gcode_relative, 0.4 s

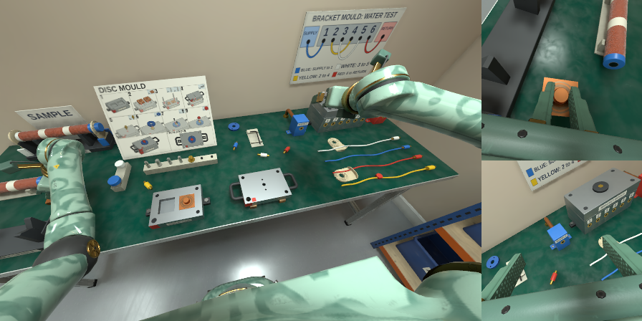R 530 -389 291, 76 -31 -56, -39 -92 -1, 110. L 532 546 77, -5 68 -73, 100 8 0, 21. Base. Head -12 51. Camera 152 -15 560, 62 -13 -78, -21 -98 0

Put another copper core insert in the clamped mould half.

T2 G91 G1 X-26.9 Y-96.7 Z4.1 A-0.1 B0.1 C-27.1 S0.0
